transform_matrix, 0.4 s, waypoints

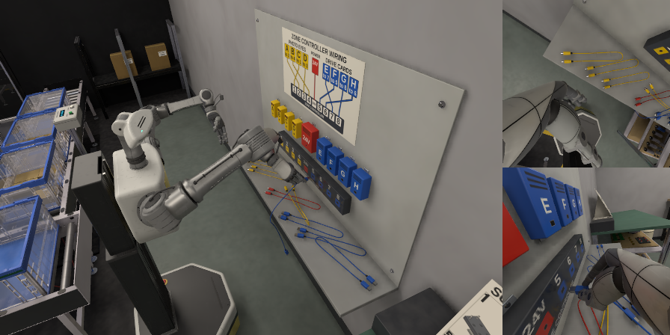R 701 -66 938, 69 -10 -72, -11 -99 3, 0, tips 17 41 133, 17 65 135, 7 48 67, -11 47 60. L 463 408 990, -23 -89 -38, -37 -28 89, 104, tips 9 10 133, 25 -112 135, 6 -113 135, -11 -113 131. Base. Camera 160 -1030 1856, 24 76 -60, 93 -37 -10
right matrix: 0.715 -0.110 0.691 0.701 -0.056 -0.993 -0.101 -0.066 0.697 0.034 -0.716 0.938; gripper: 0.000; thumb: 0.017 0.041 0.133; index: 0.017 0.065 0.135; middle: 0.007 0.048 0.067; ring: -0.011 0.047 0.060
left matrix: 0.898 -0.372 -0.235 0.463 -0.349 -0.279 -0.895 0.408 0.267 0.885 -0.380 0.990; gripper: 0.104; thumb: 0.009 0.010 0.133; index: 0.025 -0.112 0.135; middle: 0.006 -0.113 0.135; ring: -0.011 -0.113 0.131
base: 0.000 0.000 0.000

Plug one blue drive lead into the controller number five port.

right matrix: 0.712 -0.102 0.695 0.709 -0.052 -0.994 -0.093 -0.066 0.700 0.031 -0.713 0.937; gripper: 0.001; thumb: 0.016 0.068 0.121; index: 0.023 0.032 0.120; middle: 0.007 0.049 0.066; ring: -0.011 0.048 0.059
left matrix: 0.898 -0.372 -0.235 0.463 -0.349 -0.279 -0.895 0.408 0.267 0.886 -0.380 0.990; middle: 0.007 -0.113 0.135
